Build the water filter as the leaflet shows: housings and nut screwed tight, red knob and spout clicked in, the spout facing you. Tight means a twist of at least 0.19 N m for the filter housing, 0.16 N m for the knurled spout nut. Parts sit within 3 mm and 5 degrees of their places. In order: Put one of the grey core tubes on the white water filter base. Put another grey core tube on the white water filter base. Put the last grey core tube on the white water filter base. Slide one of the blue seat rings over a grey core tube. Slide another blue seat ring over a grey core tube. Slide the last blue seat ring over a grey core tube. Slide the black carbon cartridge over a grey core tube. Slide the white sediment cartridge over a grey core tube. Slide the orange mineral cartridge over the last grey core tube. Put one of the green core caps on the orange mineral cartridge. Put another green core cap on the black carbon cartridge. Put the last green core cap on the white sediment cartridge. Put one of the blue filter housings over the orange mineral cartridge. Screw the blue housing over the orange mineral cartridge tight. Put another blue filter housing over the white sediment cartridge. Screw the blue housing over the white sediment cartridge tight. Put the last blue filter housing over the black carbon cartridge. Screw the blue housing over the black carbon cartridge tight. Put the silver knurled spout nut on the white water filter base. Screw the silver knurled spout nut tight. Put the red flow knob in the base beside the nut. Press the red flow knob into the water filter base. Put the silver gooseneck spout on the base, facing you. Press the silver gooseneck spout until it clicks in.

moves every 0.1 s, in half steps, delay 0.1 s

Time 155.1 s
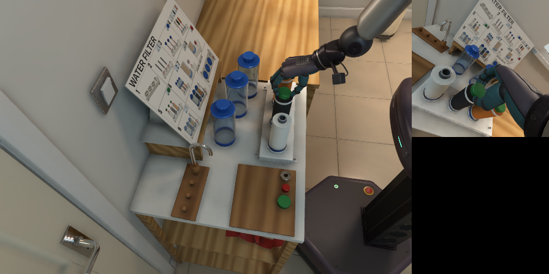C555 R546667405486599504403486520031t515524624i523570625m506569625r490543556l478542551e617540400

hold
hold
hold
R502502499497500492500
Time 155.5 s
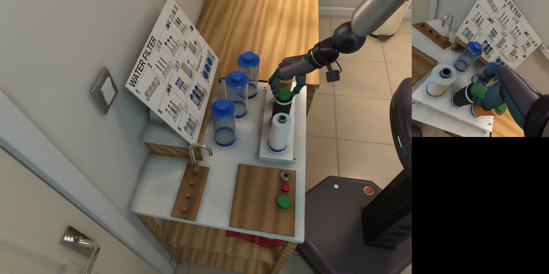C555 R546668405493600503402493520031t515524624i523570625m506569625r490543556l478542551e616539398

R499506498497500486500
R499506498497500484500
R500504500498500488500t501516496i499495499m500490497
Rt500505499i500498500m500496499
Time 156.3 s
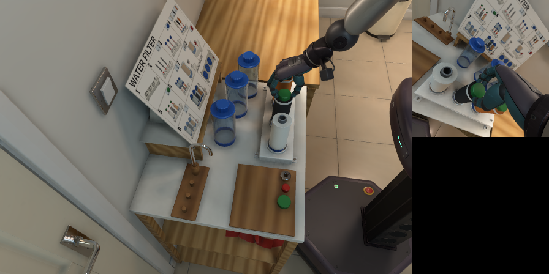C555 R546669405502600501402502521036t514521624i524572625m506572625r490543556l478542551e614539396

Rt500493500i500507500l500499503
Ri500503500m500504500r500498507l501498506
R502496499t501499500r500500504l501499503
R501476497r500500503
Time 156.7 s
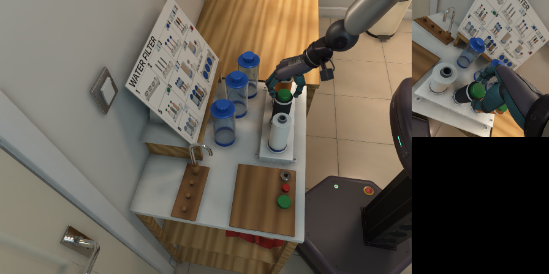C555 R546669405502600501402502521051t514514624i524580625m506580625r490541561l478540555e614539396

R502450493r500500502l500500502
R500428468500498500500r500500502
R499424439500496500500i500501500r500500502
R496454404500490500500m500501500r500500502l500500502
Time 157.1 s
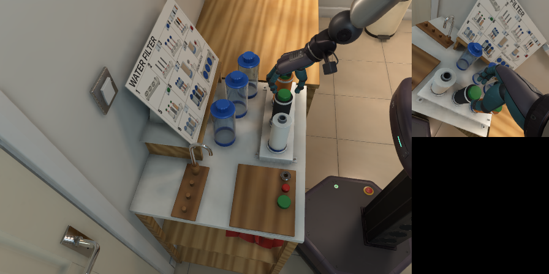C555 R546661402502600501402502520051t515514624i524579625m506579625r490541564l478540558e619536391

R493490384498486501500
R492520380498484501500r500499501e460496450
R492530387498486501500l501499501e450502464
R493536391498488501500t500499500
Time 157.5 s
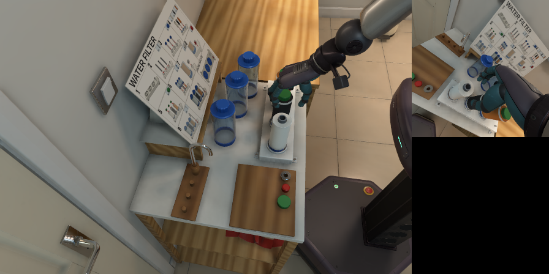C555 R545659383502600501401501513051t515514624i524580625m506580625r490541566l478540559e620532379

R493540384498486501500
R493542376499486503500i500501501
R493544370501486502500
R493548370501484502500t500499500i500501500m500501500
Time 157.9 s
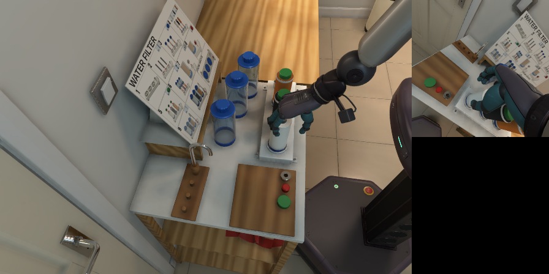C555 R543665363501600500400501505052t515513624i524581625m506580625r490540566l479539560e609534373

R492556374498480501500
R494572386498482501500
R495590403498488501500
R498604423e359594475
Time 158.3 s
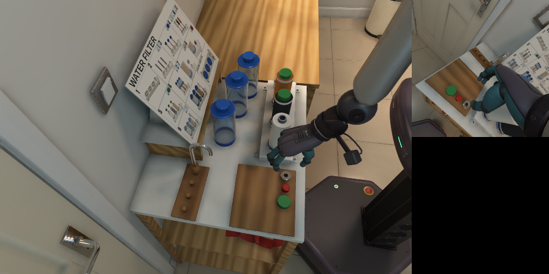C555 R542676342501600500400501495054t515512624i524581625m506581625r490540566l479539560e593539366

R497612446
R500604468
R501586485
R503560495
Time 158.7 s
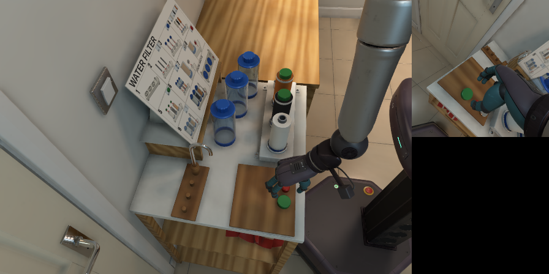C555 R541695333501600500400501493054t515512624i524581625m506581625r490540566l479539560e570556362

R503534501
R503514501
hold
hold
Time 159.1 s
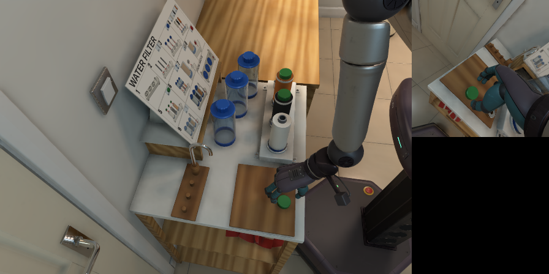C555 R541701333501600500400501494054t515512624i524581625m506581625r490540566l479539560e563565362

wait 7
R503498503
hold
hold
hold
R501518504t500501500
R501536504501500502500t500506500i500497500m500497499l500500499
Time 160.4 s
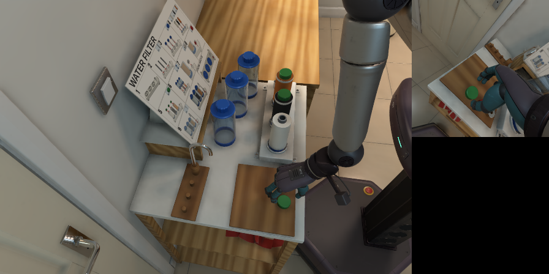C555 R541701333501600500400501493054t515512624i524581625m506581625r490540566l479539560e563565362

R501552504t500503500m500497500l500501500
R501548504t500509499i500495500m500495499r500500499l500501499
R503534503t500504500i500496500m500496500r500500501l500500501
Rt500504500i500495500m500495500
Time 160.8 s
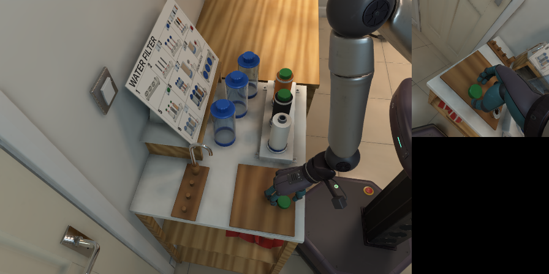C555 R541708333500600500400500493046t515517624i524578625m506578625r490540566l479539559e557572362

Rt500502500i500495500r500500501
Rt500503500i500496500m500496500
Rt500503500i500496500m500496500l500500499
Rt500499500i500501500m500496500
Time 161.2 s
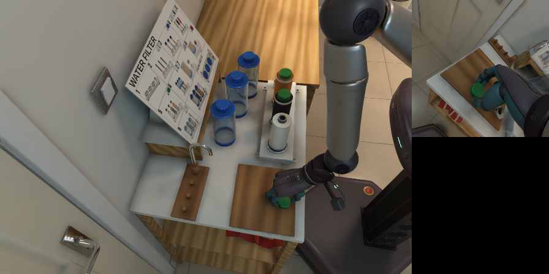C555 R541710333500600500400500493037t515521624i524573625m506573625r490540567l479539560e556575362

Ri500501500m500496500
Rt501509498i500496499m500497499r500500499
Rt502523495i499489498m500493497r500500497l501501498
Rt502524494i499488498m500492497
